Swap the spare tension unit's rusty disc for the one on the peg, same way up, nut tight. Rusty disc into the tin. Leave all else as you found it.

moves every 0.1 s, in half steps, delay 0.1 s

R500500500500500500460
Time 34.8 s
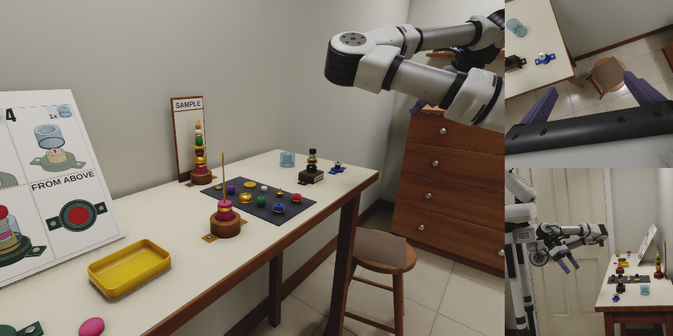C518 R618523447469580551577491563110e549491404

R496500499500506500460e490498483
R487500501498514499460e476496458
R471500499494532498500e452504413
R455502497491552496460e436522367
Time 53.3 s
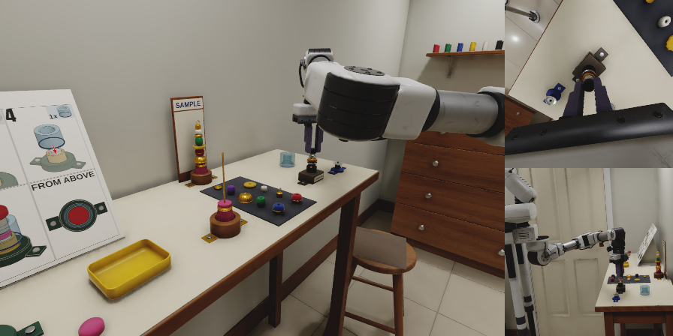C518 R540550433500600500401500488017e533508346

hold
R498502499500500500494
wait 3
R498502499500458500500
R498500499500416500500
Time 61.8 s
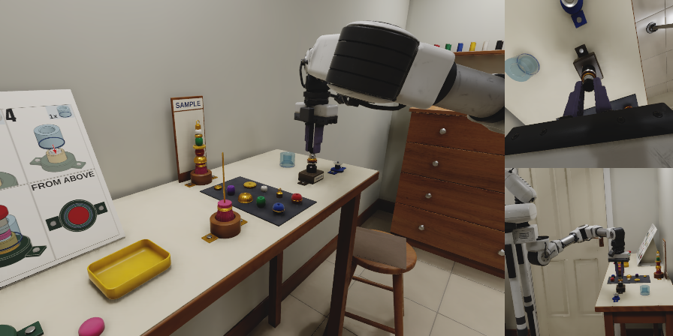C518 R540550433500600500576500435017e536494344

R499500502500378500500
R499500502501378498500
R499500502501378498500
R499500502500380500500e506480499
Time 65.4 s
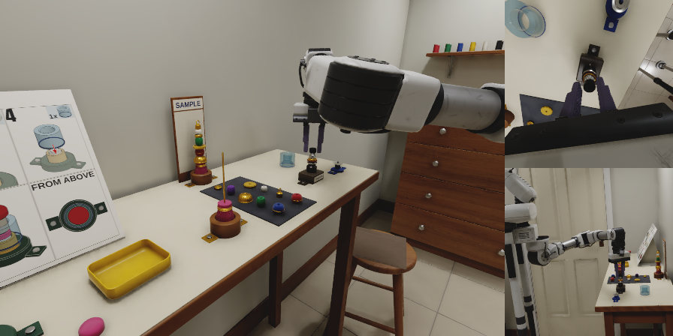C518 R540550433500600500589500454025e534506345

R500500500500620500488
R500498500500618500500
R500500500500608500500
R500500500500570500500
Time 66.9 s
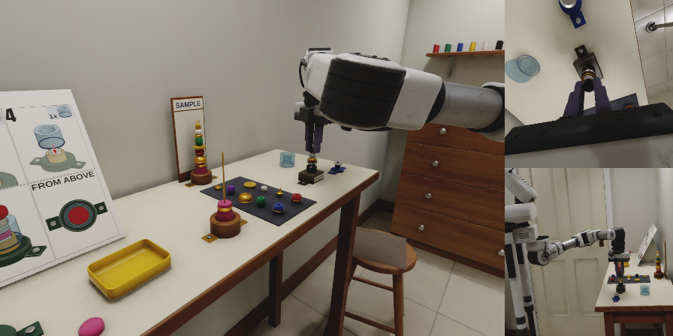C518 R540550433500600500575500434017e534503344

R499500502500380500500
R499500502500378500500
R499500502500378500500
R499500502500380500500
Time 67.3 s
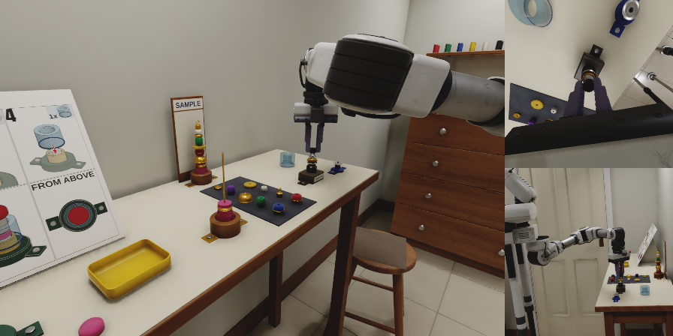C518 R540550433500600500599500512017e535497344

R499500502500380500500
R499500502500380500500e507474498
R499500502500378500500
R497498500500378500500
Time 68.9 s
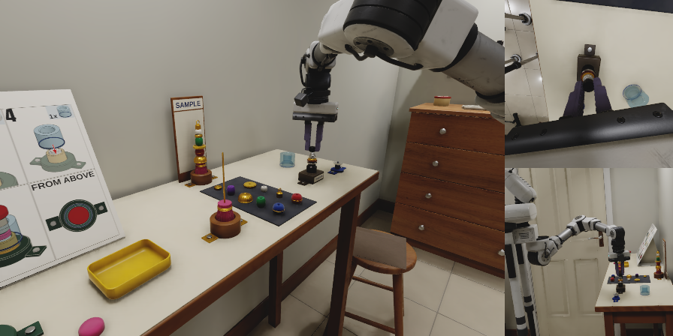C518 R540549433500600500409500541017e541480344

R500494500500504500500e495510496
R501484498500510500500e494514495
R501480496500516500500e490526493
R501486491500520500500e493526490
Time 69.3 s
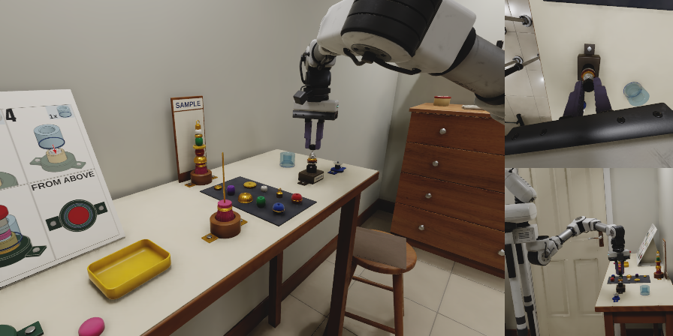C518 R540547433500600500412500547017e540483343

R503494482500532500500e496522482
R506498472500546500500e498518472
R508502459500560500500e501522461
R508504451500570500500
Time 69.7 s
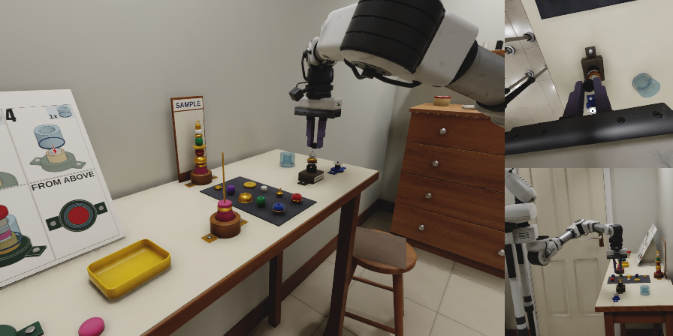C518 R541546428500600500429500571017e539487338

R508506451500574500500
R507508456500576500500
R507516460499576502500e506520462
R506524465499574502500e506518468
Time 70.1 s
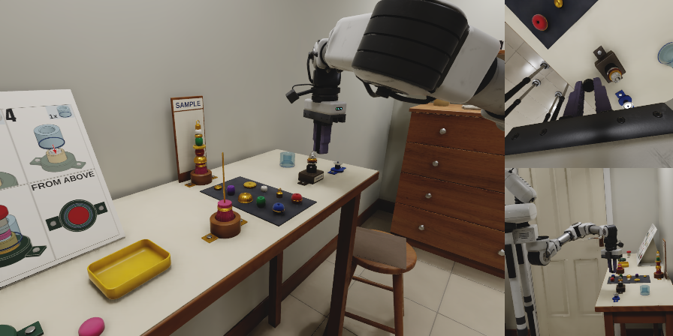C518 R543548419500600500474500597017e540492329

R506538475498572499500
R503554482498572499500
R503566490500574500500
R501572496500572500500
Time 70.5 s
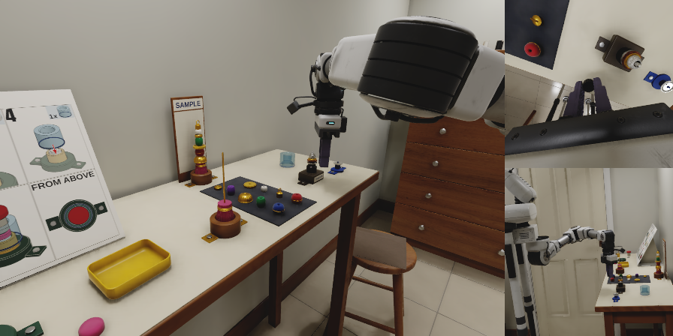C518 R544558415500600500524500597017e540500325

R501566498500562500500
R500550500500546500500
R500534500502528501500
R500522500
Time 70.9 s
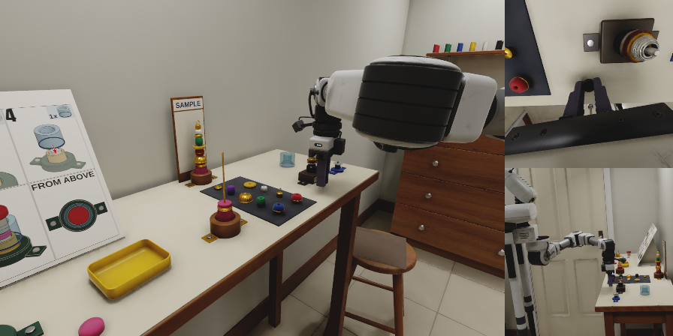C518 R544568414500600500556500583017e539507325

R500516500500502500517
hold
hold
hold
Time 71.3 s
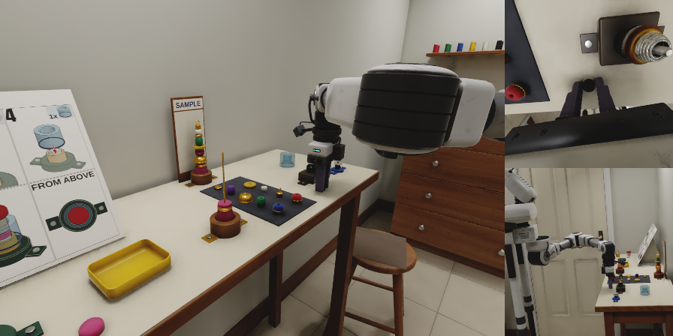C518 R544570414500600500556500583034e539507325

hold
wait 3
R500490500
R500474500
R496448502505502506500
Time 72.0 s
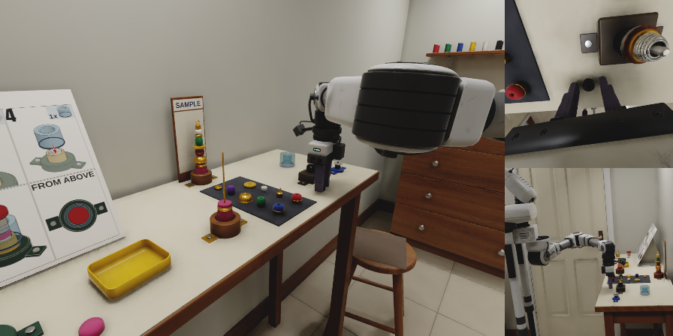C518 R544568414500600500556500583034e539506325

R495428504509504514503
R492412507515506521500
R491410516518508523500e514466481
R488426533520508527500e506476495
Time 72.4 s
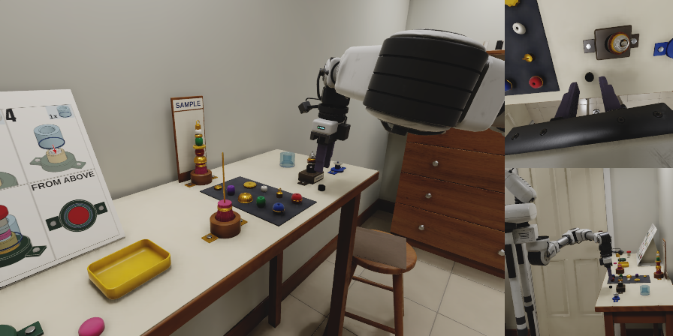C518 R543552416488599509560500580037e542499321

R485452554522508528500
R486478574523508529500
R488496581523508527500
R492502566519508521500
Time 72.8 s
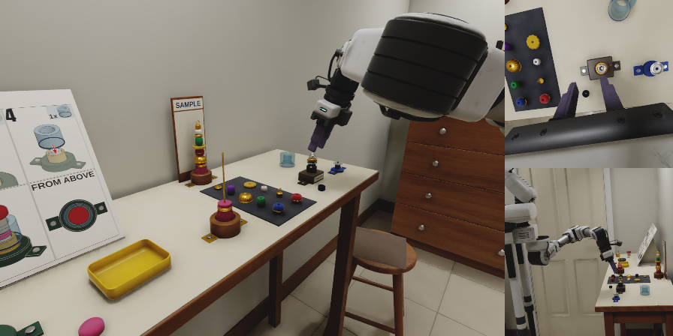C518 R540546429470592525564500577037e540497326

R494504542512506514500
R497502520507502508500
hold
R499500502
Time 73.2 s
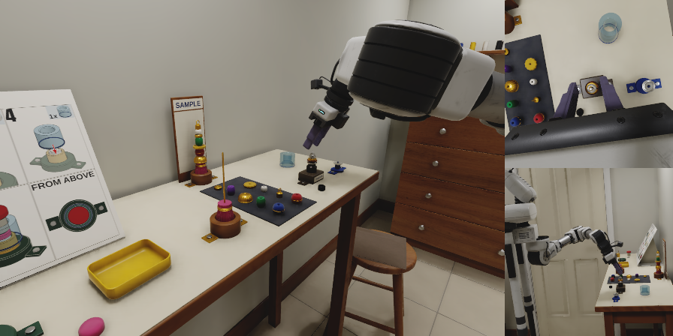C518 R539546435464588531566500575037e539497329

hold
hold
hold
R501508498
R501518498
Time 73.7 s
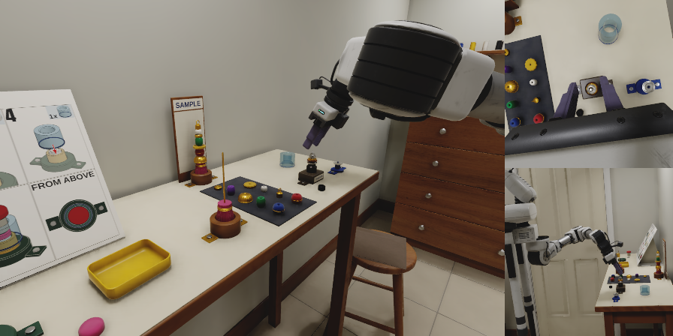C518 R539547435464588531566500575037e539498329

R500530500
R500536500
R500532500
R500522500
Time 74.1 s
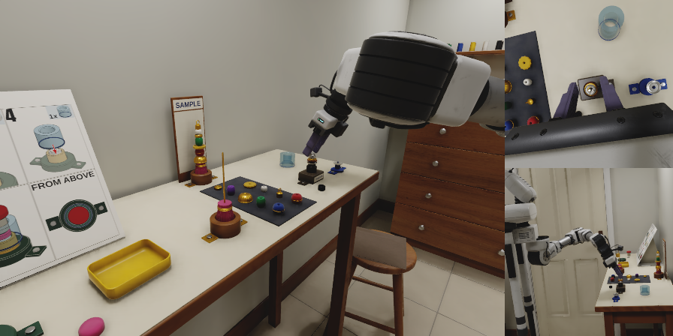C518 R539553435464588531566500575037e538501329

R502512501
hold
hold
R500500500500500500481
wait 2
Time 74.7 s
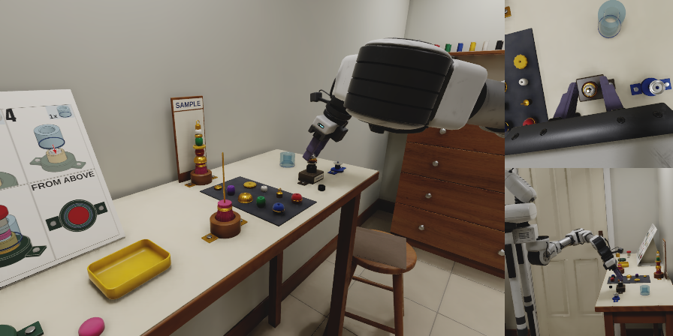C518 R539555435465588531566500575037e538501329

hold
hold
R500500500
hold
R500500500500500500495
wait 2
R500488500
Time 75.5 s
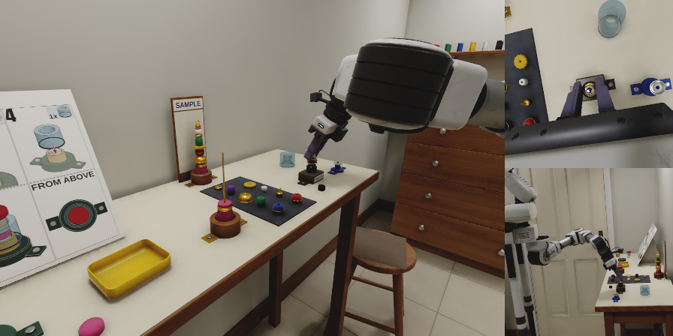C518 R539555435464588531566500575022e538501329

R500476500
R501460498
R505454496
R521464485
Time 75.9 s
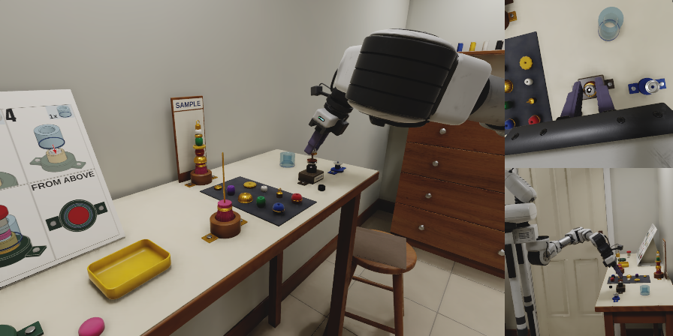C518 R539548435465588531566500575022e539498329

R537482473
R549504464
R553520462
R541546471
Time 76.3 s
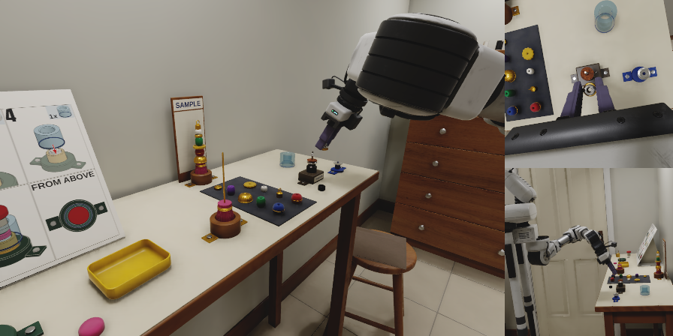C518 R548547428464588531566500575022e541497325

R525566483
R508580493
R502580497
R501568498
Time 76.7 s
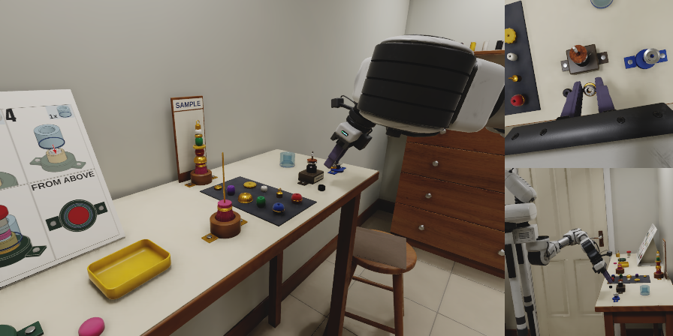C518 R551562426465588531566500575022e540503324

R500550500
R500532500
R500520500500500500514
R500510500
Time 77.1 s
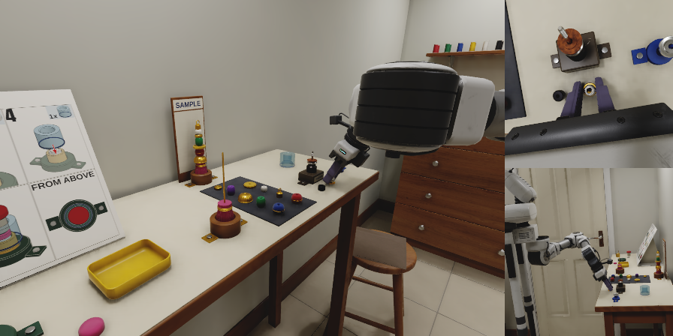C518 R551569426465588531566500575022e539508325

hold
hold
hold
hold
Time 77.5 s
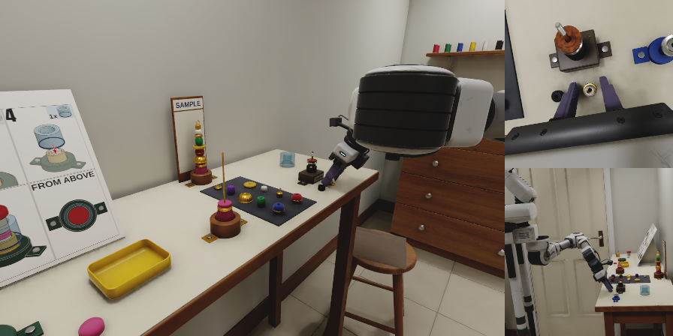C518 R551570426465588531566500575036e539508325

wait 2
R502490501
R502476501
R500454500
R500436500500500500504
R497418500
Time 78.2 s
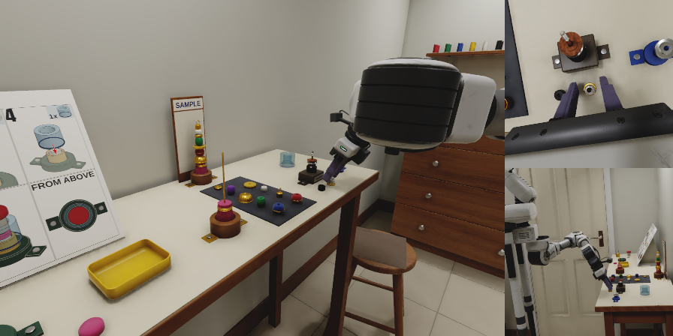C518 R551564426465588531566500575036e540504324

R495414504
R483428513
R469452522
R454478533
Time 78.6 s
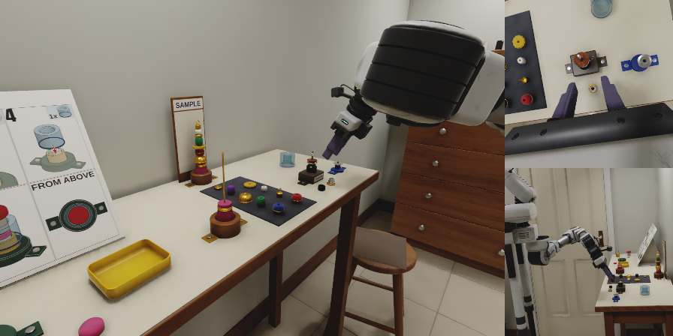C518 R549548428464588531566500575040e541497325

R447496538
R456504533
R470504520
R486502509
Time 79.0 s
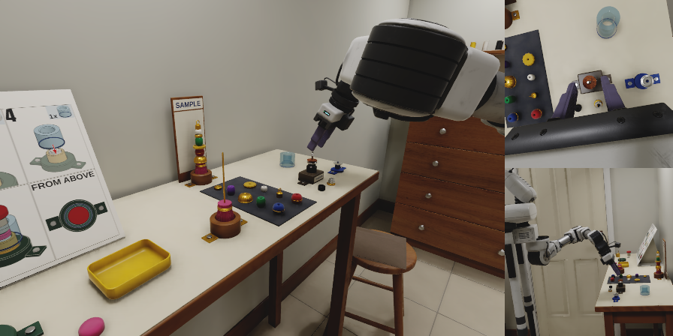C518 R540547434465588531566500575040e539498329

hold
hold
hold
R500508500
R500518500
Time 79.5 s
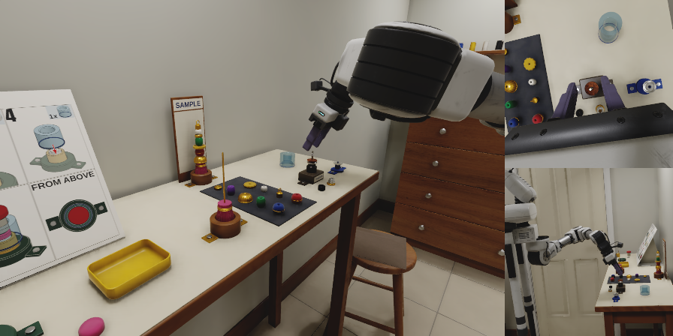C518 R539547435464588531566500575040e539498329

R502530501
R500536500
R501534498
R500526500
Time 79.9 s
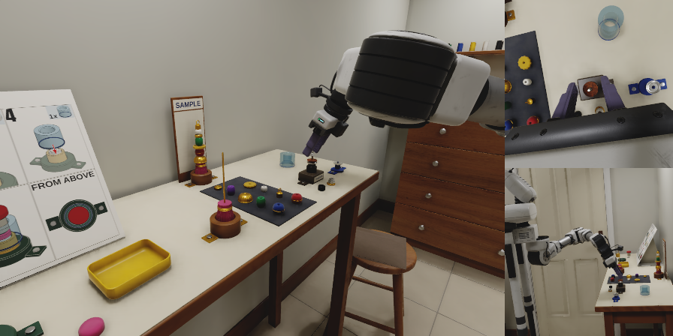C518 R539553435465588531566500575040e538501329

R500514500
hold
hold
R500500500500500500483
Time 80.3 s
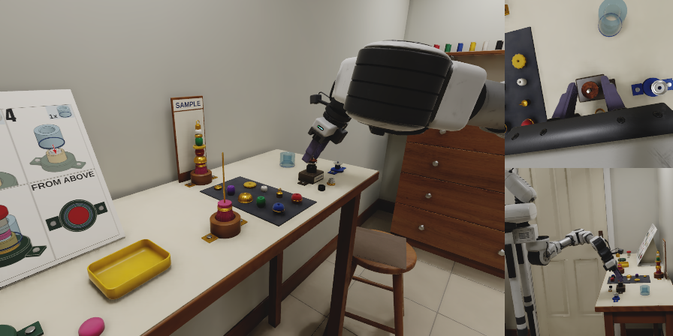C518 R539556435465588531566500575040e538502329

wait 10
R500500500500500500494
hold
hold
R500488500
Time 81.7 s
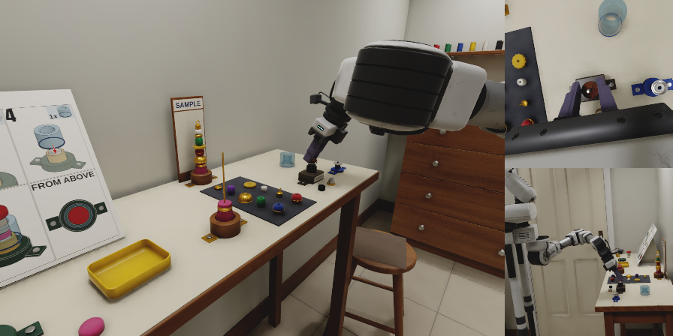C518 R539556435465588531566500575027e538502329

R502470501
R500450500
R500434500
R498416496
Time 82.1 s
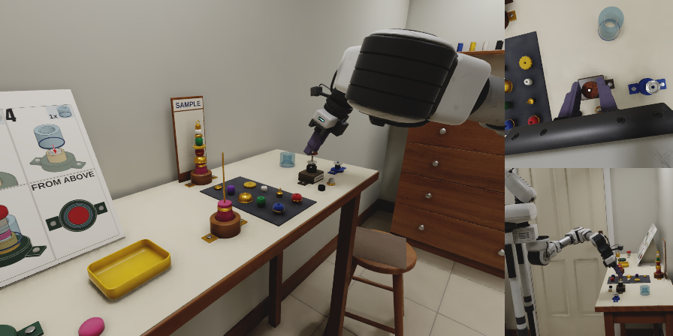C518 R539547435464588531566500575027e539498329

R491404491
R472410474502494504500
R452424457505488506500
R433438439506484509500
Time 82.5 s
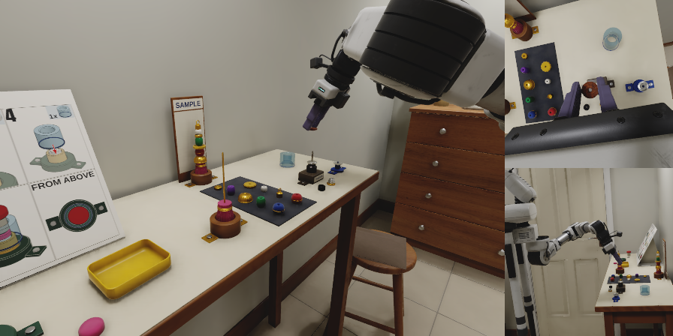C518 R534530430461587531563500578027e543491324

R423444429507482510500
R423448429507482510500
R430454436507482510500
R448466452504486508500
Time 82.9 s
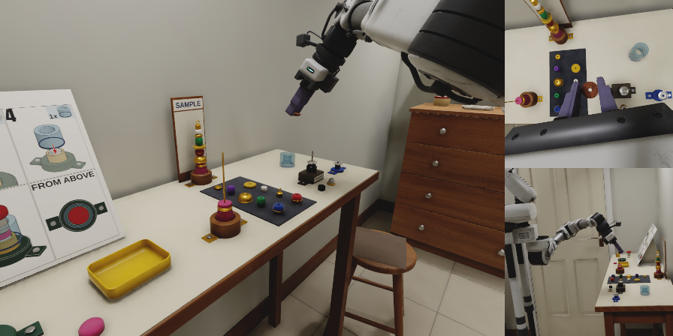C518 R519519416452582530553500585027e550491311

R466478468504492505500
R483490485
hold
hold
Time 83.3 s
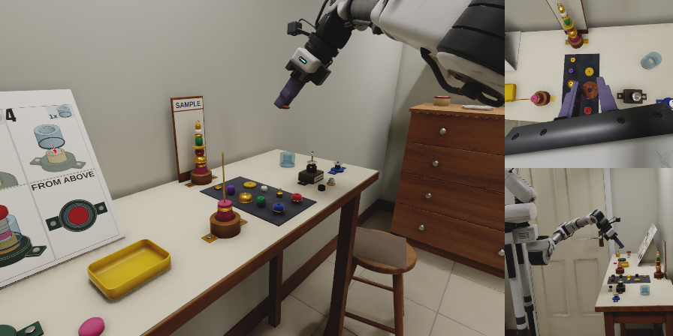C518 R515516412449581530550500587027e552491308

hold
hold
R491500489500498500500
R478500476500494500500
R458502452500490500500
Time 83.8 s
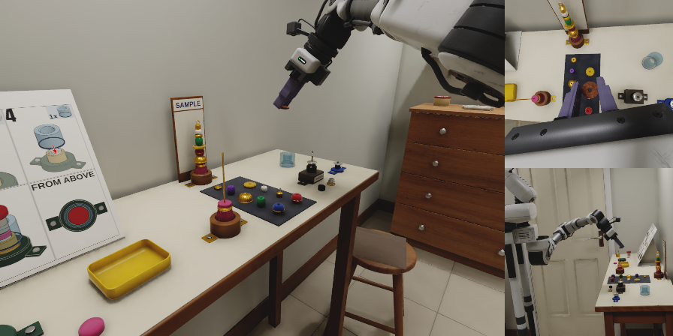C518 R513516410449581529548500587027e552491307

R443502436500488500500
R429502418500484500500
R423502412500482500500e524528461
R421504408499482502500e523526465
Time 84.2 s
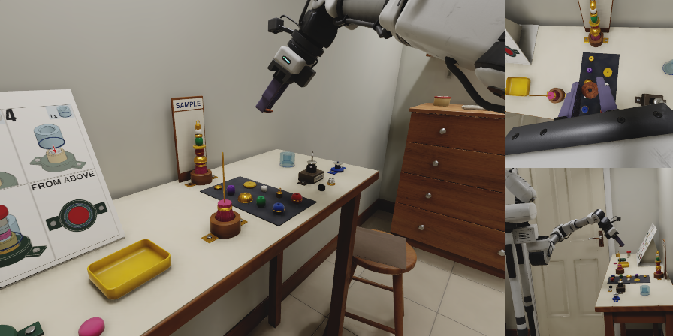C518 R500516395446581523539500592027e557495299

R420504409499482502500e521518471
R418502408499482502500
R420502409500482500500
R421504408500482500500
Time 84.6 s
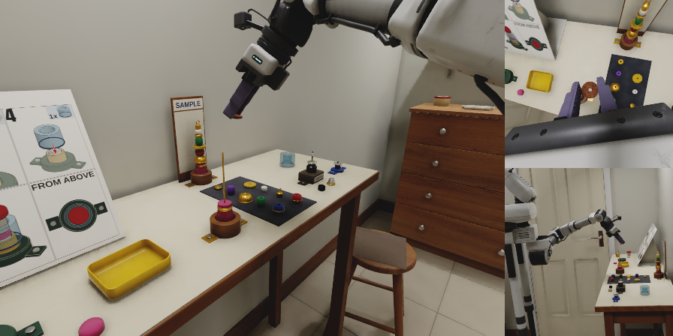C518 R484517377443581517528500596027e561499294

R420506409500482500500
R422512411499480502500
R423522412499478502500
R430540416499482502500
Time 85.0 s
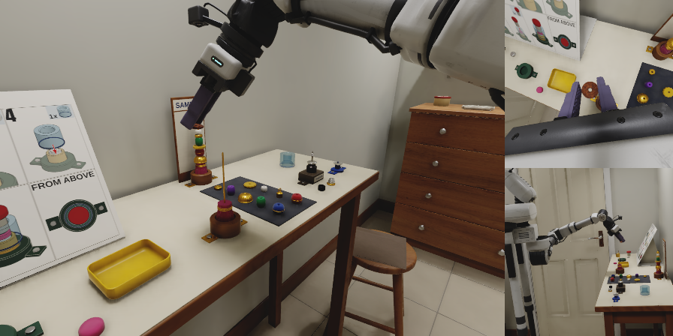C518 R469520358442581508515500599027e562501292

R434558424500488500500
R444580437
R455594450
R465606460
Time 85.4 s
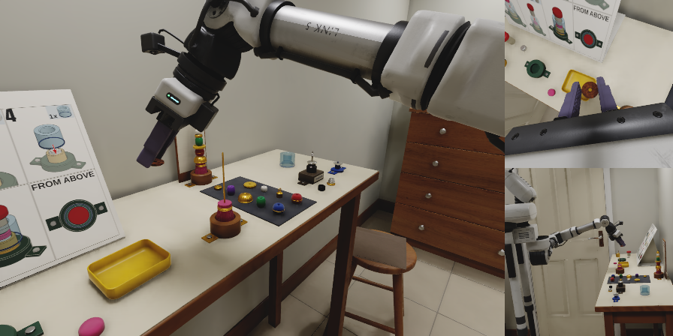C518 R457534345442581506509500600027e562509291

R472608467
R476604472
R480594476
R486572482
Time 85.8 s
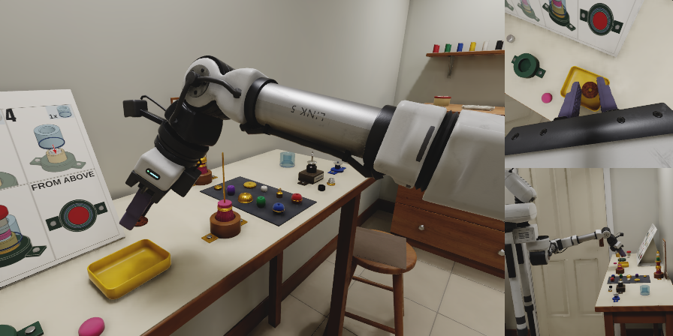C518 R452555339441581506510500600027e563520290

R491546489
R494520495
R498506499
hold
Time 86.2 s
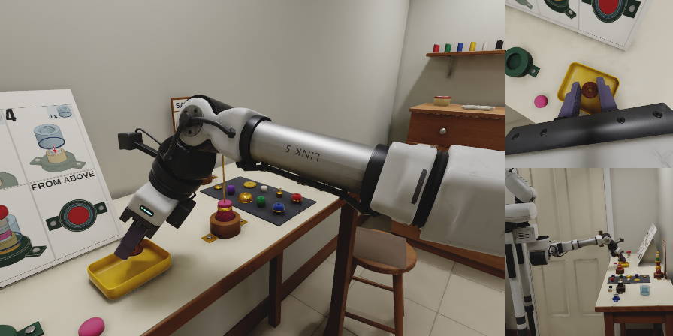C518 R451561337441581506510500600027e563523291

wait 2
R500510500
R498522499
R500532497
R498532496
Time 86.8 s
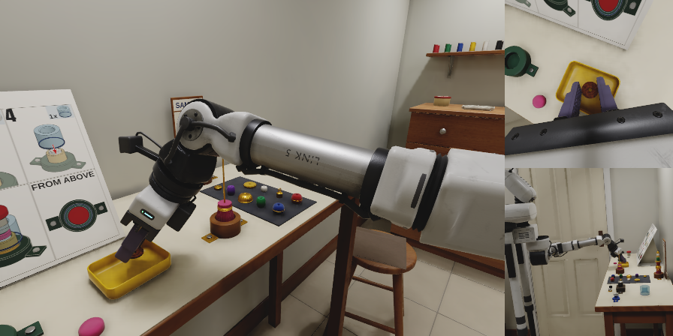C518 R450564337441581506510500600027e563525291

R500526497
R500520500500500500510
R500512500500500500507
R500506500
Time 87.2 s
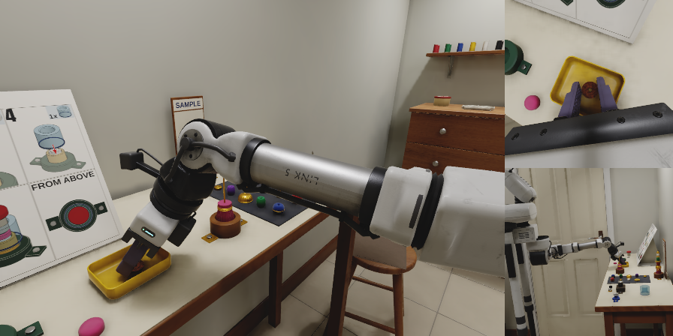C518 R450568337441581506510500600027e564527291

hold
hold
hold
hold
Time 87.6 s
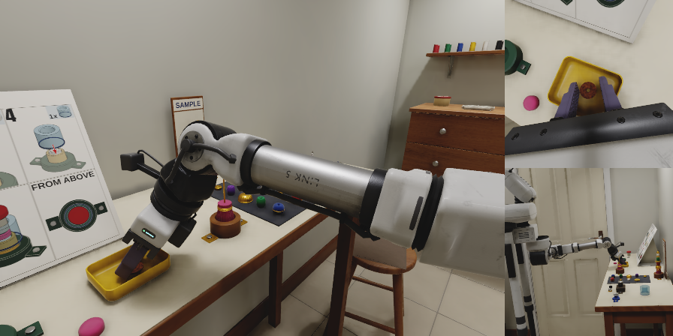C518 R450568337441580506510500600034e564527291

hold
R500492500
R500476500
R504450505
R510430510
